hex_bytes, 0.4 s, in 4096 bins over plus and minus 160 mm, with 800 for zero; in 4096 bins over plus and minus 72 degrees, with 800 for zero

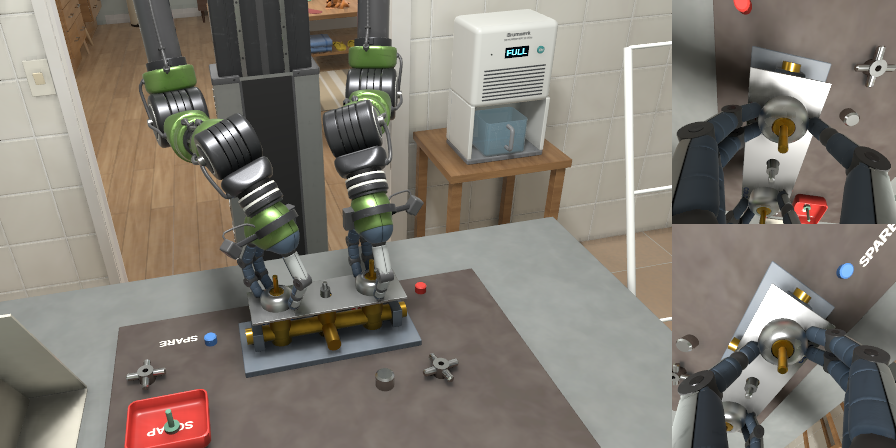R -113 576 765, -1 100 0, -78 -1 63, 47, tips 0 -33 145, 12 31 147, -12 30 146. L 32 578 795, -1 100 1, 32 1 -95, 47, tips 0 33 145, 12 -32 147, -12 -30 146. Base. Camera 693, -2 51 86, 100 4 0

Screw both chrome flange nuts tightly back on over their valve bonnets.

8057FC8008017FB2F08E98007E080180082F80180082A8017FF8088047FD8052E88E180082C8018007D68018007D4801800800800
